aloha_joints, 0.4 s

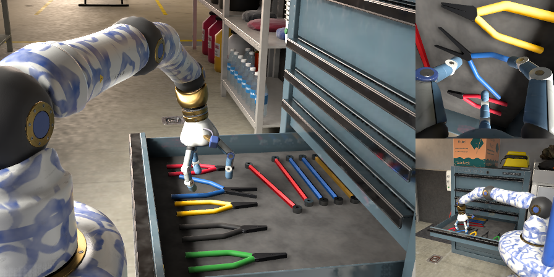R joints 2 81 5 37 -17 61 -93, 707 -55 40, 3 -18 -98, -15 97 -18, 92, tips 0 -54 147, 47 27 147, -47 27 147. Torso joints 277. Camera -369 -342 574, 90 24 -36, 27 -96 2
[0.042, 1.419, 0.080, 0.650, -0.294, 1.058, -1.617, 0.65, 0.000, -0.054, 0.147, 0.047, 0.027, 0.147, -0.047, 0.027, 0.147, 0.277]

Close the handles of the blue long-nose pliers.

[-0.005, 1.429, -0.002, 0.645, -0.359, 1.051, -1.547, 0.77, 0.000, -0.062, 0.147, 0.054, 0.032, 0.147, -0.055, 0.032, 0.147, 0.277]
